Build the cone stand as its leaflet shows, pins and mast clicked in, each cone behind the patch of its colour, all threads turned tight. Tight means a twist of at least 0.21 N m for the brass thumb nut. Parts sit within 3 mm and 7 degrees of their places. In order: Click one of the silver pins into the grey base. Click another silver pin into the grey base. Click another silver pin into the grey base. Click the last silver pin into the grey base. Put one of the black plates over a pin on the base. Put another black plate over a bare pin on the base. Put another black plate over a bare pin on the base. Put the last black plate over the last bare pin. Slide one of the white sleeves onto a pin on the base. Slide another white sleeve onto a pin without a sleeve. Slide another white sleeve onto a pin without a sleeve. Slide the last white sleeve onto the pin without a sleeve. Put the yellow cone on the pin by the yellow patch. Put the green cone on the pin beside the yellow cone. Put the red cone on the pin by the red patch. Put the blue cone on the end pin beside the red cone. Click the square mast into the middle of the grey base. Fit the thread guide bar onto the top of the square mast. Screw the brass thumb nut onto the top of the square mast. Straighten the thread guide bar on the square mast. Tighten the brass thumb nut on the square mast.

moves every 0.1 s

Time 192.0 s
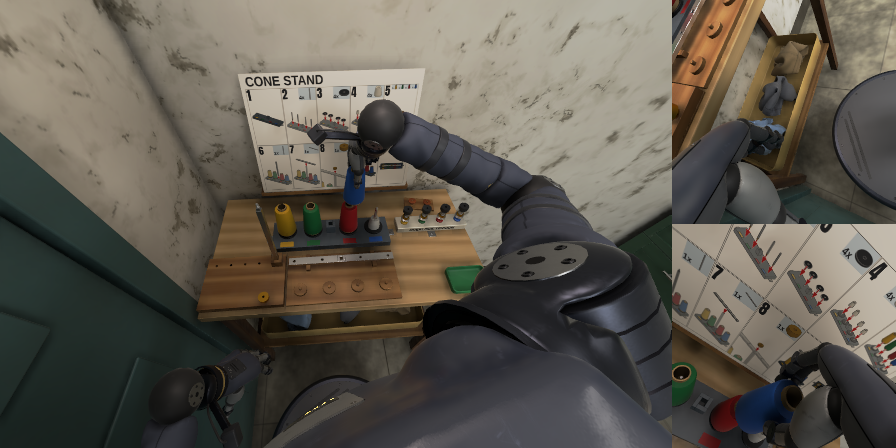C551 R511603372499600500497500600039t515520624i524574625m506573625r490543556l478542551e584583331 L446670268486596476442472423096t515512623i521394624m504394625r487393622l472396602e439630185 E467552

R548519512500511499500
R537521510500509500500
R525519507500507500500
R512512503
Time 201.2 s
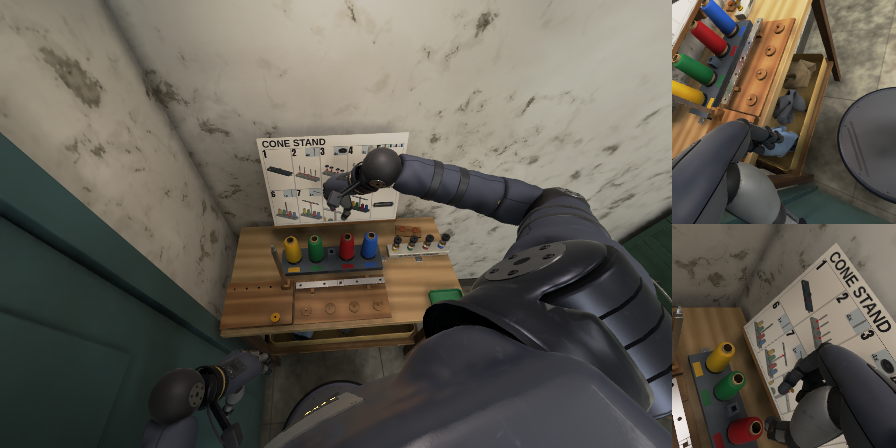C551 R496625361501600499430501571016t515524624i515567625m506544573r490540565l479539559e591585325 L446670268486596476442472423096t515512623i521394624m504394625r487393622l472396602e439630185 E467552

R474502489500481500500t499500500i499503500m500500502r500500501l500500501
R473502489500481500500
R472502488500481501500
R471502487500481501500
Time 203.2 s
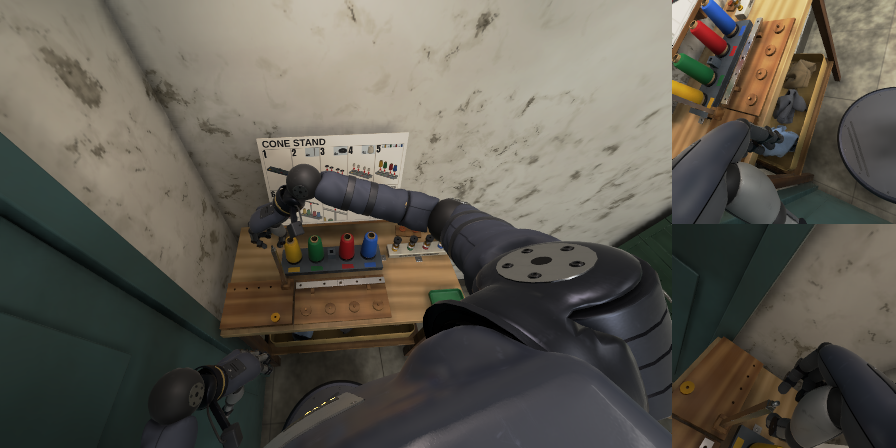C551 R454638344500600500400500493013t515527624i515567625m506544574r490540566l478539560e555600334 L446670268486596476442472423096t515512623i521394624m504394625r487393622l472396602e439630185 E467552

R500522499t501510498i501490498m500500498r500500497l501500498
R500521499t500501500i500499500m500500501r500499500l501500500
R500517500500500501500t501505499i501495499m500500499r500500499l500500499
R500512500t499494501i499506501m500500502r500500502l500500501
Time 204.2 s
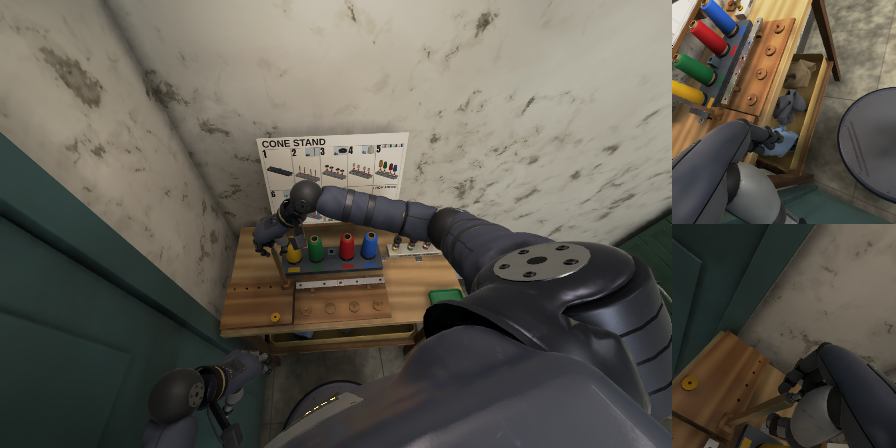C551 R454647344500600500400500493012t515528624i515566625m506543574r490540566l479539560e555604331 L446670268486596476442472423096t515512623i521394624m504394625r487393622l472396602e439630185 E467552

Ri500496500
Rt500504500i500496500
Rt500504500i500496500
Rt500504500i500496500
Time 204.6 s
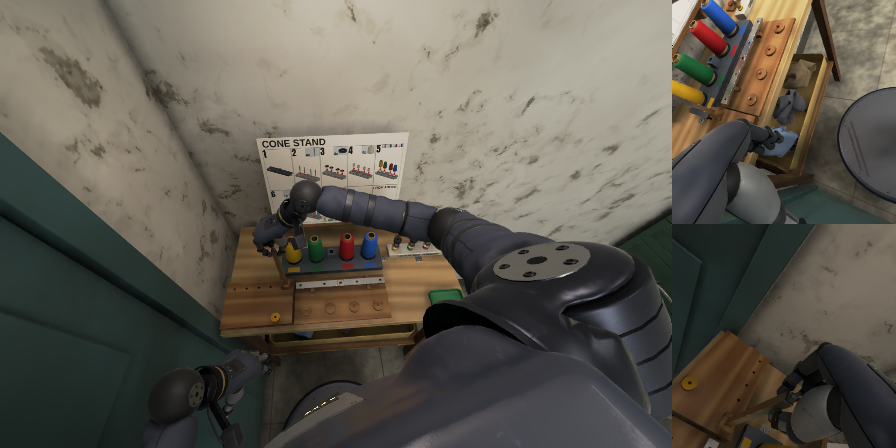C551 R454647344500600500400500493004t515534624i515561625m506543574r490540566l479539560e555604331 L446670268486596476442472423096t515512623i521394624m504394625r487393622l472396602e439630185 E467552

Rt500504500i500496500
Rt500501500i500499500
Rt501505498i501495498m500500499r500500499l500500499
Rt501510496i502491496m500500497r500500497l500500497
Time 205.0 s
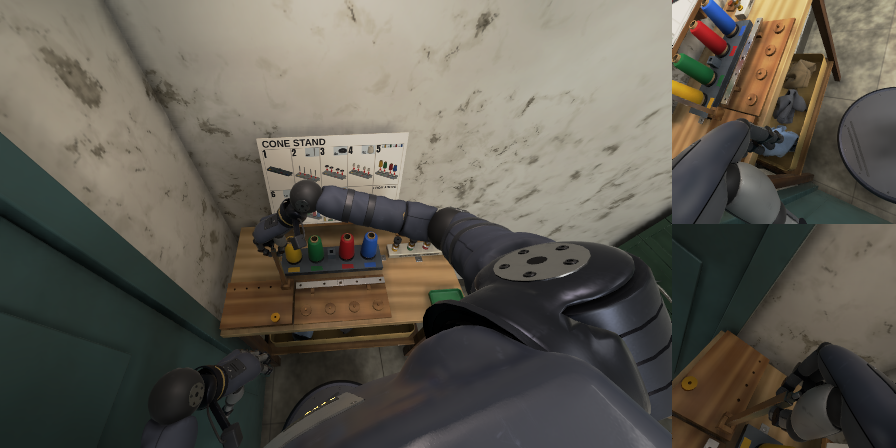C551 R454647344500600500400500493001t515536624i516559625m506544574r490540566l479539559e555604331 L446670268486596476442472423096t515512623i521394624m504394625r487393622l472396602e439630185 E467552

Rt501511496i502490496l501500497
R500499500m500500497r500500497
R500497500m500500497r500500497l501501498
R500495500m500500497l501500498
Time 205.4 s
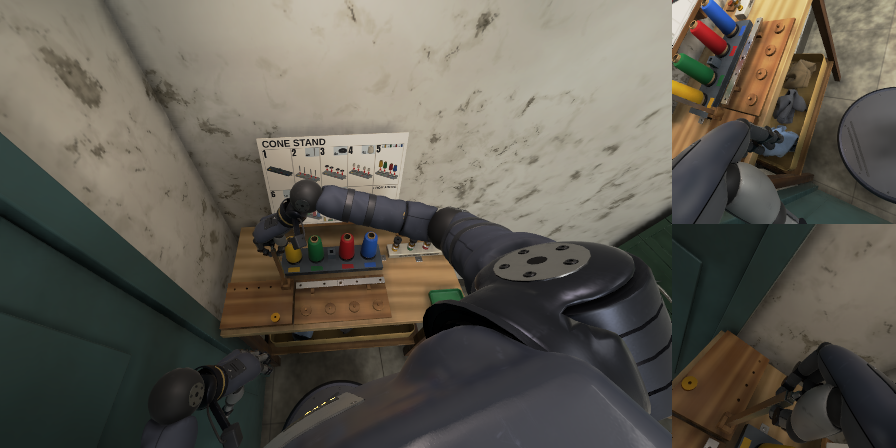C551 R454647344500600500400500493000t515536624i516559625m506544570r490540562l479540556e555604331 L446670268486596476442472423096t515512623i521394624m504394625r487393622l472396602e439630185 E467552

R500494500m500500497r500500497l500500498
R500491500m500500497l500500498
R501488500m500500497r500501497l500500498
R503484500
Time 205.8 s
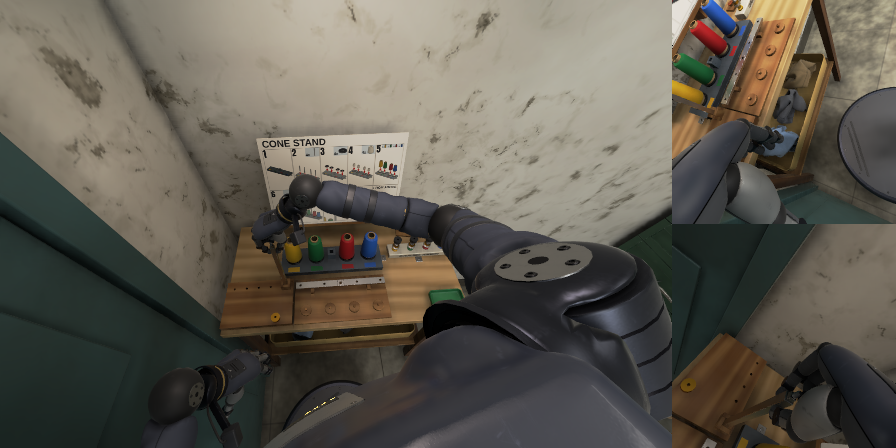C551 R454643344499600500400499493000t515536624i516559625m507544566r490540558l479540553e555603332 L446670268486596476442472423096t515512623i521394624m504394625r487393622l472396602e439630185 E467552

R506482501m500500497r500501498l500501498
R510481502
R514480504
R520481507m500501499r499501499l500501499
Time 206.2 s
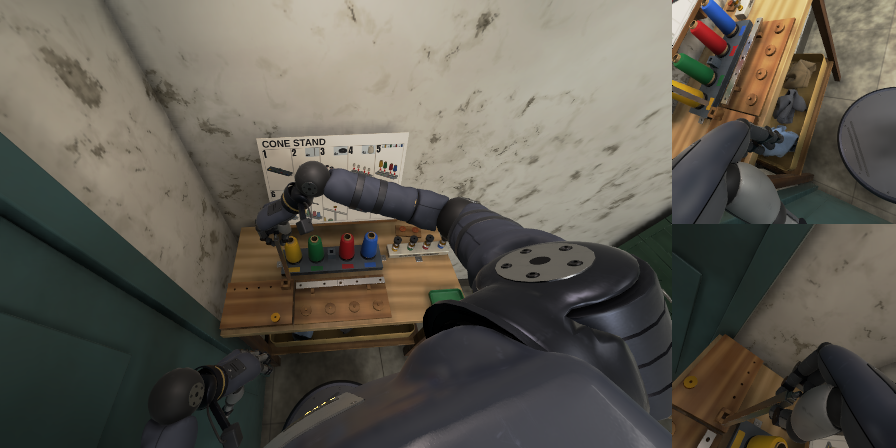C551 R458636345500600500400500493000t515536624i516559625m507544564r490541557l479541552e559599333 L446670268486596476442472423096t515512623i521394624m504394625r487393622l472396602e439630185 E467552

R525483509
R530488513
R533492517t502510497r500502499
R535497521
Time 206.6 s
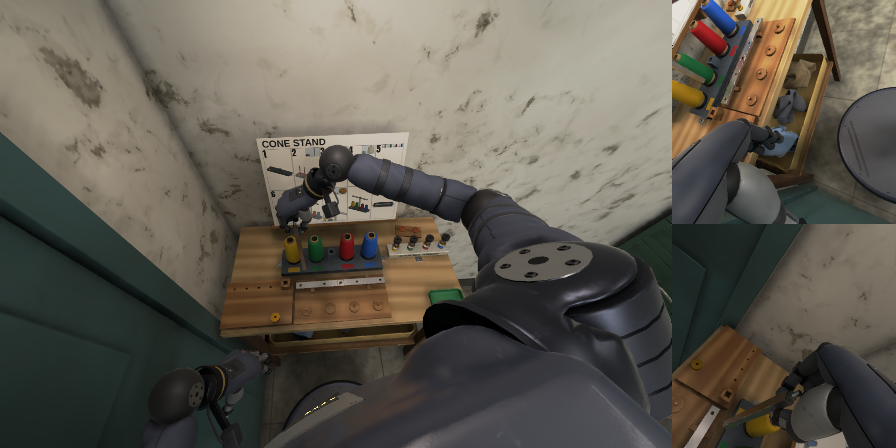C551 R470630350499600500400499493000t515536624i516559625m507545563r490542556l478541551e570594333 L446670268486596476442472423096t515512623i521394624m504394625r487393622l472396602e439630185 E467552

R534501524
R531504527
R527506528
R522508527500501499500
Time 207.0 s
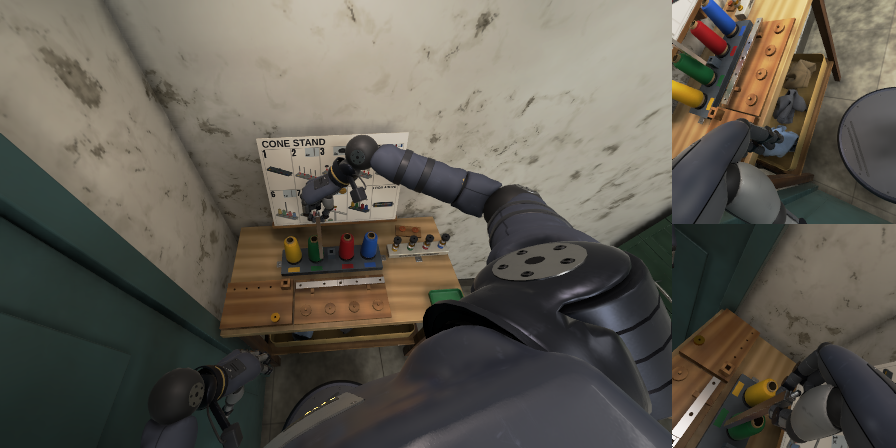C551 R484632361499600500400499493000t516536624i516559625m507545563r490543556l478541551e578589331 L446670268486596476442472423096t515512623i521394624m504394625r487393622l472396602e439630185 E467552

R517508525
R512507521
R508506517
R504504512
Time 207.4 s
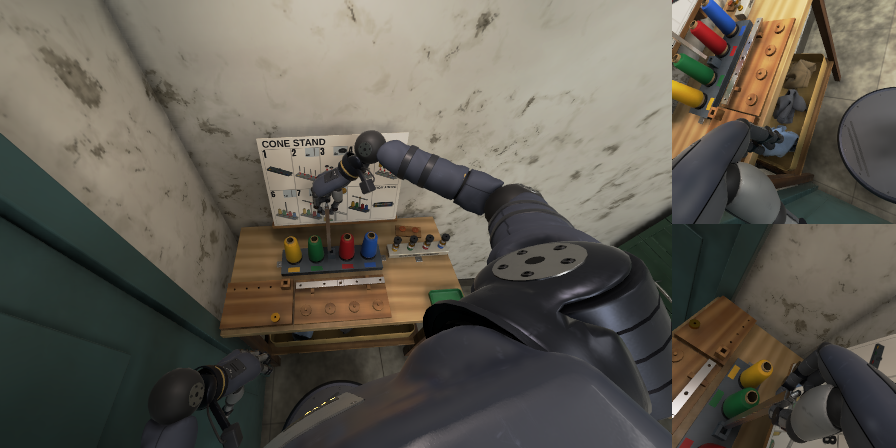C551 R490635371500600500400500493000t516536624i516559625m507545563r490543556l478541551e579589331 L446670268486596476442472423096t515512623i521394624m504394625r487393622l472396602e439630185 E467552

R502503508
R500502505
R500501502
hold
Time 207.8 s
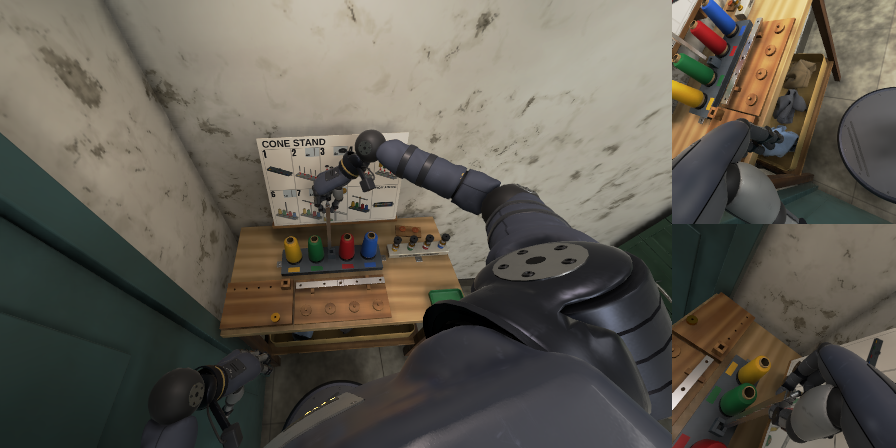C551 R490636373500600500400500493000t516536624i516559625m507545563r490543556l478541551e578589332 L446670268486596476442472423096t515512623i521394624m504394625r487393622l472396602e439630185 E467552

R500500500
hold
hold
R500501500
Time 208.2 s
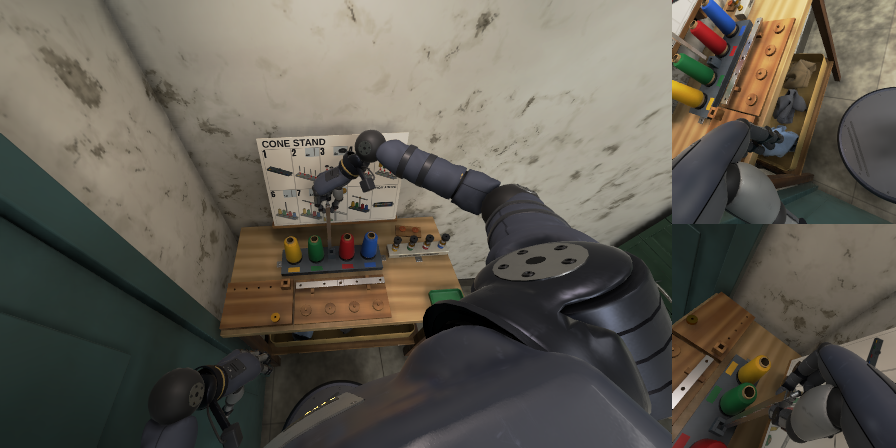C551 R490636374500600500400500494000t516536624i516559625m507545563r490543556l478541551e578589332 L446670268486596476442472423096t515512623i521394624m504394625r487393622l472396602e439630185 E467552

R500503501
R500506501
R500507502
R501507501
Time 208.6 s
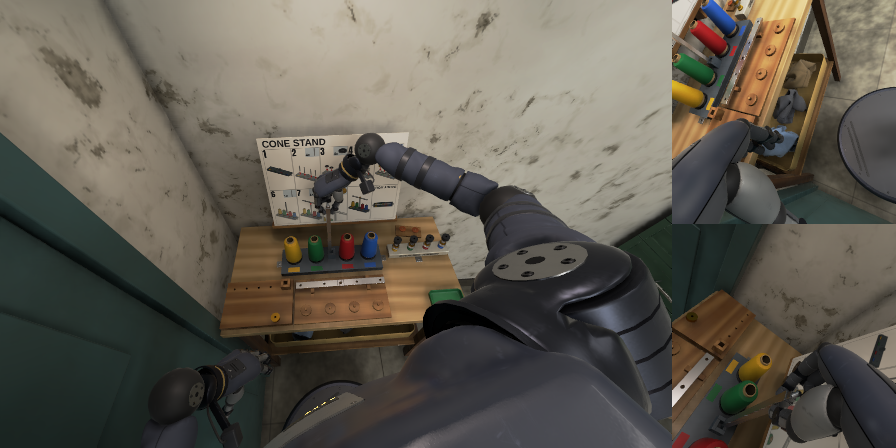C551 R490639374500600500400500494000t516536624i516559625m507545563r490543556l478541551e577590332 L446670268486596476442472423096t515512623i521394624m504394625r487393622l472396602e439630185 E467552

R500505500
hold
hold
hold
hold
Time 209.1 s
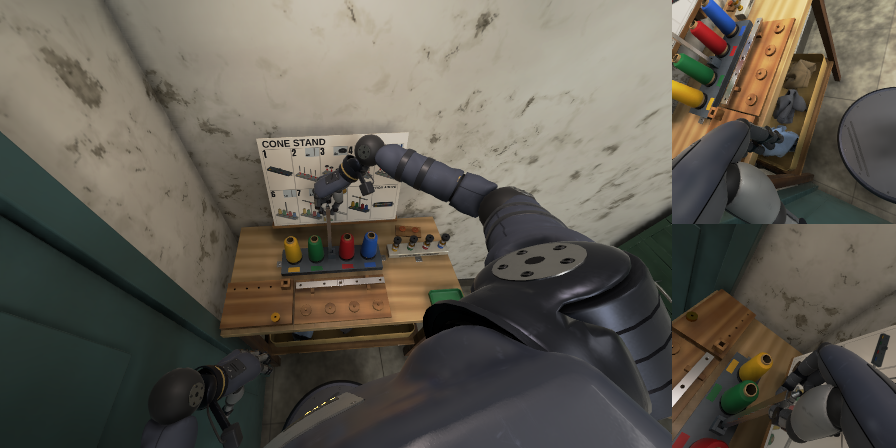C551 R490640374500600500400500494000t516536624i516559625m507545563r490543556l478541551e577591332 L446670268486596476442472423096t515512623i521394624m504394625r487393622l472396602e439630185 E467552

R506501495
R511501489e516492495
R515501485
R516502485
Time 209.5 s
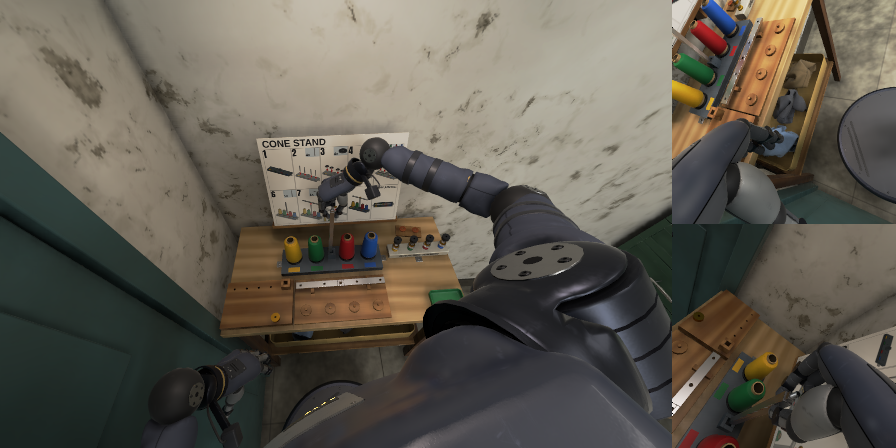C551 R494640370500600500400500493000t516536624i516558625m507545563r490543556l478541551e582588330 L446670268486596476442472423096t515512623i521394624m504394625r487393622l472396602e439630185 E467552

R513502489
R510501492
R506501494
R504500497
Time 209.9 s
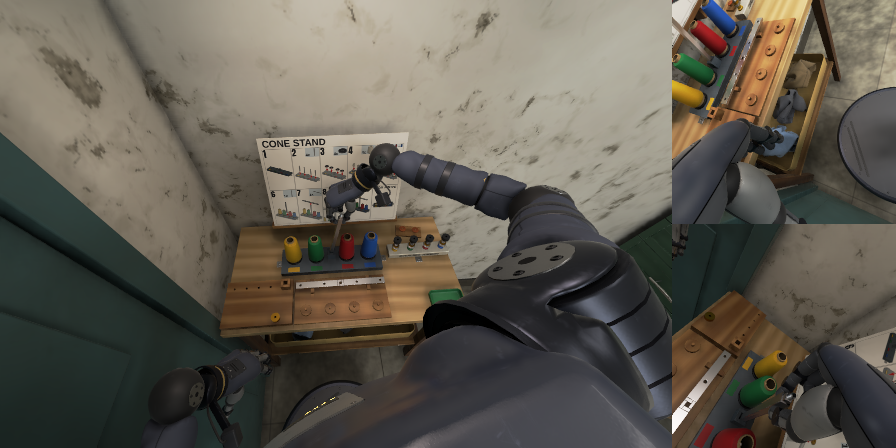C551 R498640366500600500400500494001t516536624i516558624m507545563r490543556l478541551e588586327 L446670268486596476442472423096t515512623i521394624m504394625r487393622l472396602e439630185 E467552

R502499498
R502499499
hold
R500499500
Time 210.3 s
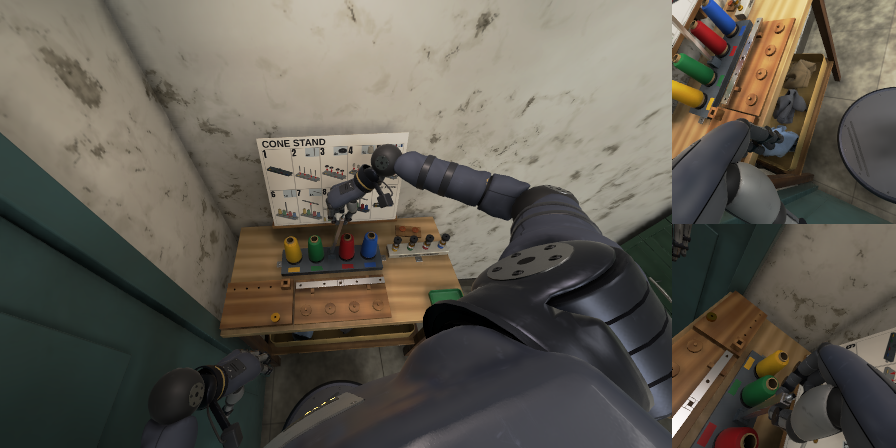C551 R499640366500600500400500494001t516536624i516558624m507545563r490543556l478541551e588585327 L446670268486596476442472423096t515512623i521394624m504394625r487393622l472396602e439630185 E467552

R496499503
R492499506
R488500510
R485501512
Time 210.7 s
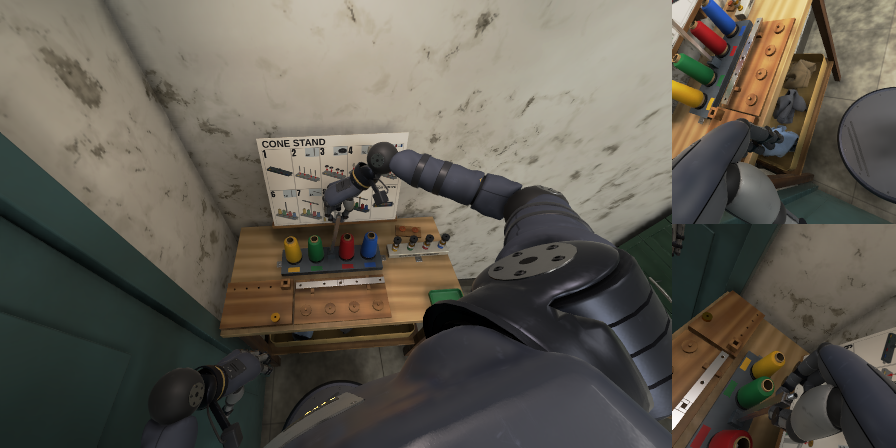C551 R496640369500600500400500493001t516536624i516558624m507545563r490543556l478541551e585587328 L446670268486596476442472423096t515512623i521394624m504394625r487393622l472396602e439630185 E467552

R483500514
R485500513
R491500508
hold
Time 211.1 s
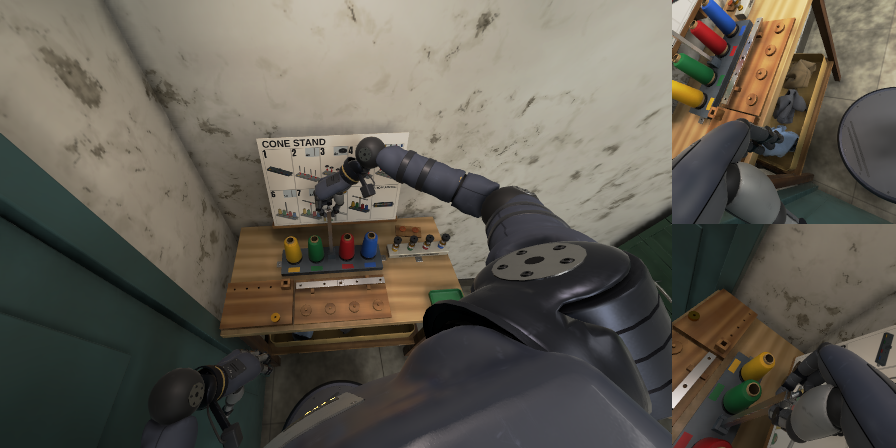C551 R491641373500600500400500494001t516536624i516558625m507545563r490543556l478541551e578590331 L446670268486596476442472423096t515512623i521394624m504394625r487393622l472396602e439630185 E467552

R500499499
R500499499
Rt502515495i502488496r500500501
R501502499t503526488i504477490m500500501r500499501l500500501
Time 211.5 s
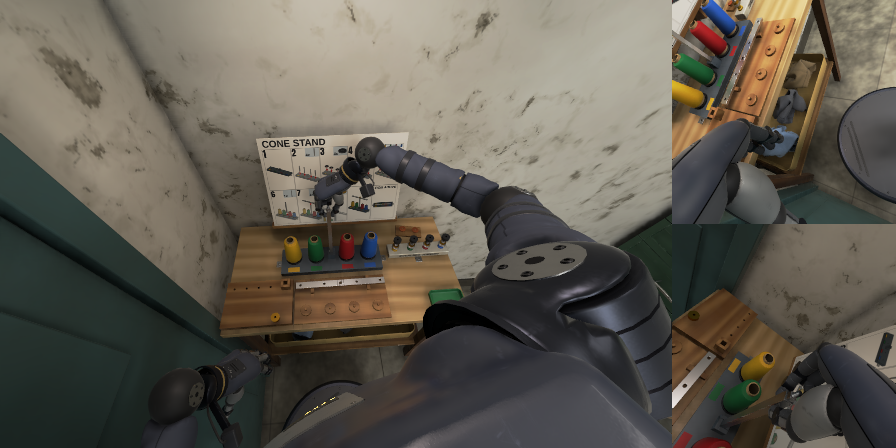C551 R490641374500600500400500494000t516536624i516559625m507545563r490543556l478541551e577590331 L446670268486596476442472423096t515512623i521394624m504394625r487393622l472396602e439630185 E467552

R502505498t505536481i506467482
R503509497i507466481
R502511497m500500499r500501499
R501510499l501500499
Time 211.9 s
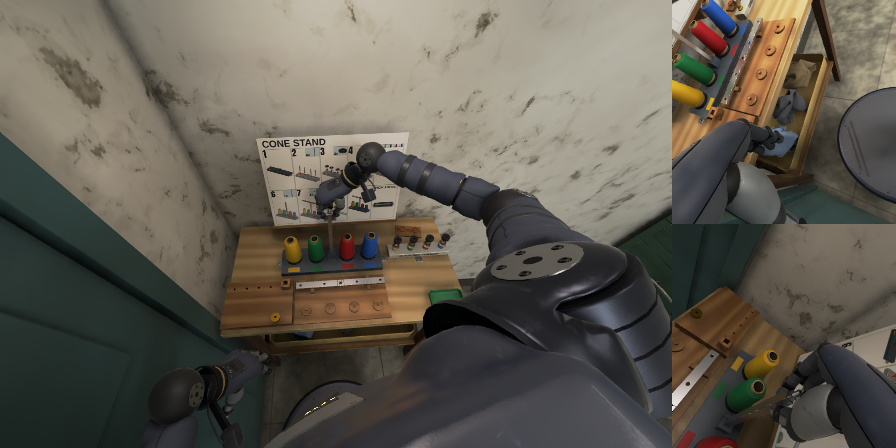C551 R491644373500600500400500493000t516538624i516558625m507545564r490542557l478541552e578591330 L446670268486596476442472423096t515512623i521394624m504394625r487393622l472396602e439630185 E467552

R500507500
R501507500
R501508500
R502509500
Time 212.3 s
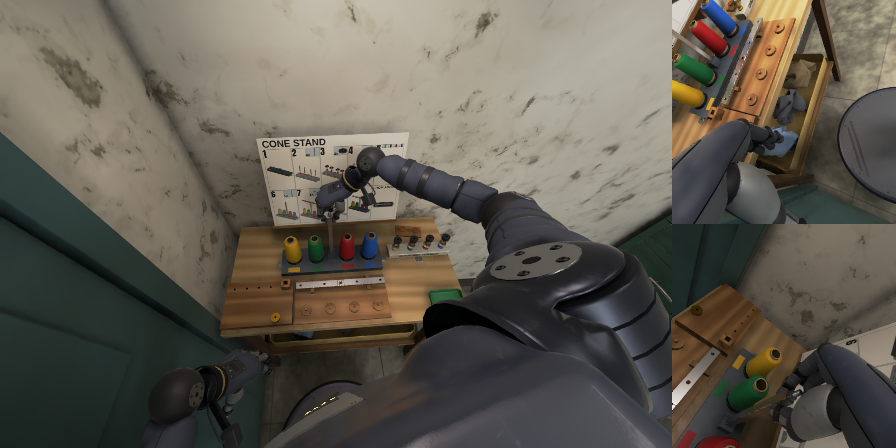C551 R491647373500600500400500494000t516538624i516558625m507545563r490543556l478541551e578592330 L446670268486596476442472423096t515512623i521394624m504394625r487393622l472396602e439630185 E467552

R503512499
R504515499
R504517500
hold
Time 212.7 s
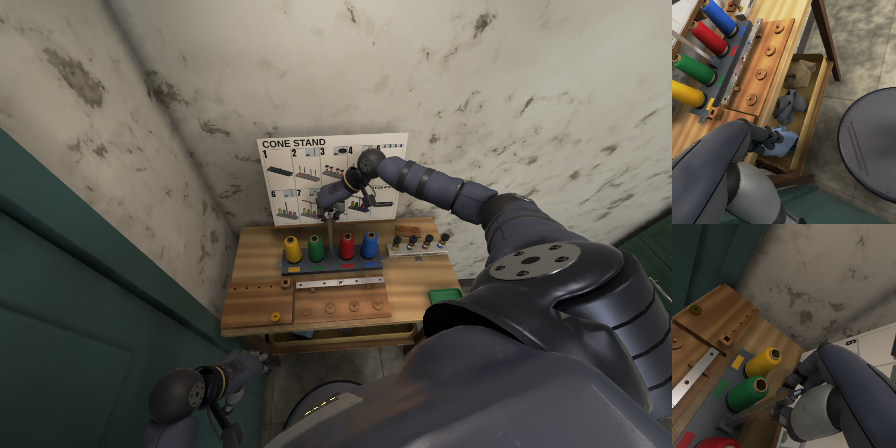C551 R492648374499600501400499494000t516538623i516558624m507545563r490543556l478541551e578593331 L446670268486596476442473423096t515512623i521394624m504394625r487393622l472396602e439630186 E467552

hold
hold
R501509499
R500504499
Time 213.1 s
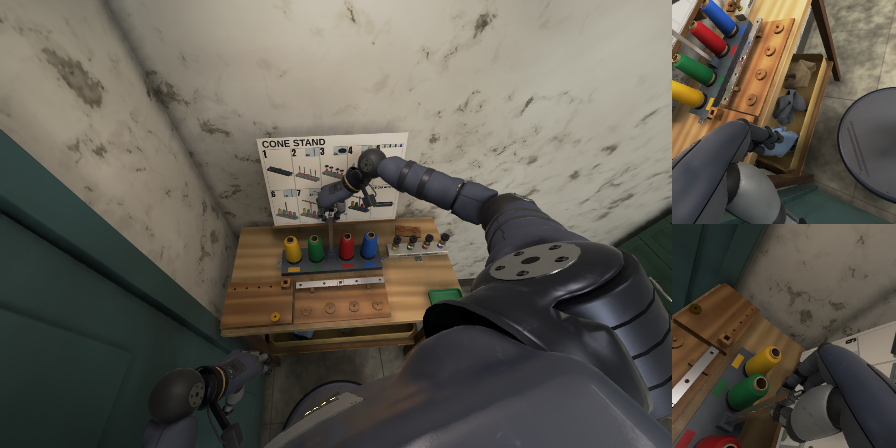C551 R492648374499600501400499494000t516538623i516558624m507545563r490543556l478541551e578593331 L446670268486596476442472423096t515512623i521394624m504394625r487393622l472396602e439630186 E467552

R500500500
R500498499
R500497499
hold
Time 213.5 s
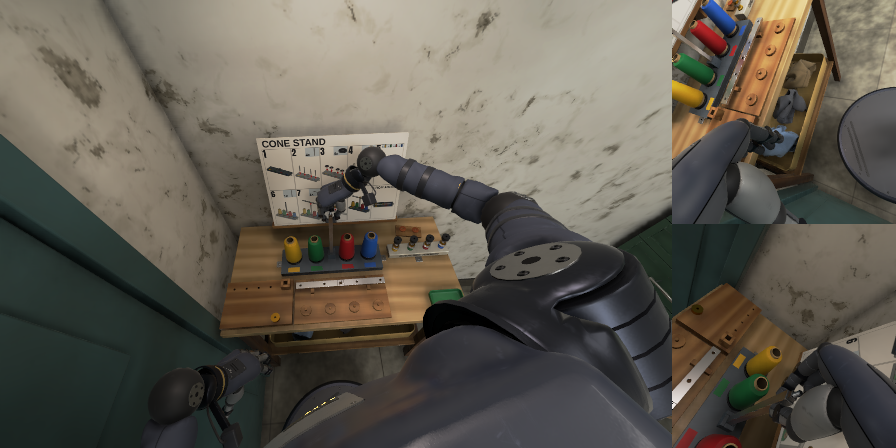C551 R492647373500600500400500494000t516538624i516558625m507545563r490543556l478541551e578592329 L446670268486596476442472423096t515512623i521394624m504394625r487393622l472396602e439630185 E467552

hold
R500498499t501519493i503482493
R500499499t500501500i500499500
R500498499t500499500i500501500
R500496499t501498500i500502500
R500486500t501497499i500503499
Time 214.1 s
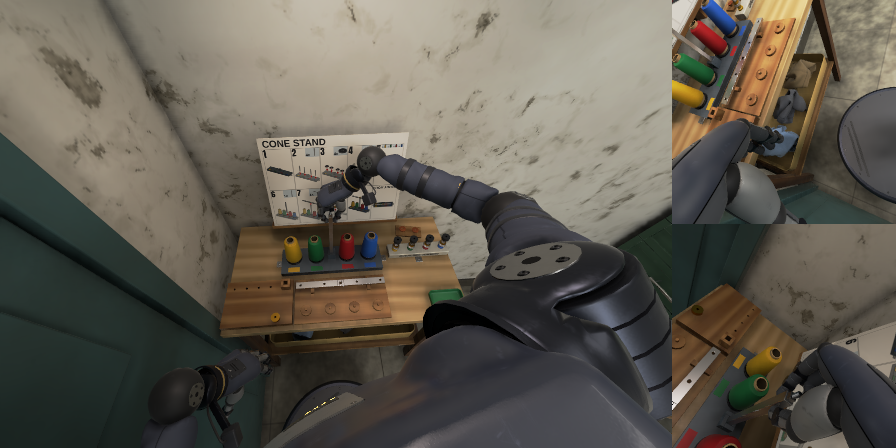C551 R492646373500600500400500494003t516535624i516561625m507545563r490543556l478541551e578592330 L446670268486596476442472423096t515512623i521394624m504394625r487393622l472396602e439630185 E467552

R500475500t500490500i500508500m500500502r500499502l500499501
R500470500t499490500i499509500m500497504r500497503l500498505
R500472500i499505501m500499507r500499505
R500483500m500500506r500499503
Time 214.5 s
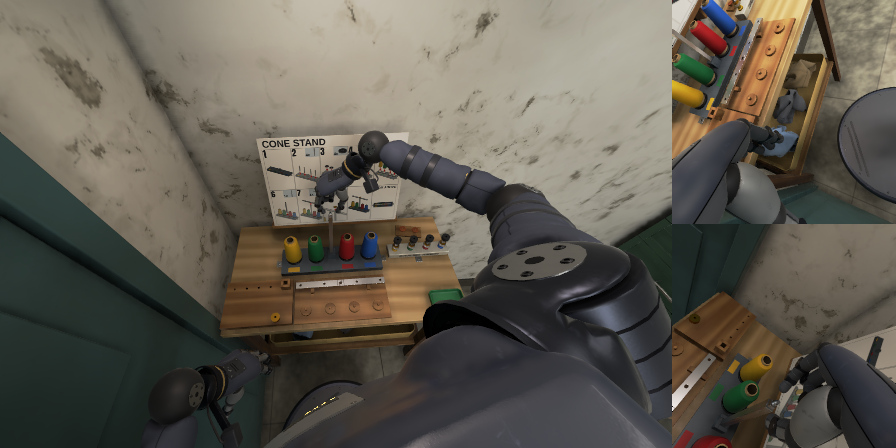C551 R492635373500600500400500494016t516525624i515569625m507543567r490541559l478539555e580588332 L446670268486596476442472423096t515512623i521394624m504394625r487393622l472396602e439630185 E467552

Rm500500506r500500502
Rm500500502r500500502l501500502
Rm499500502r500500502
Rm499500502r500500502
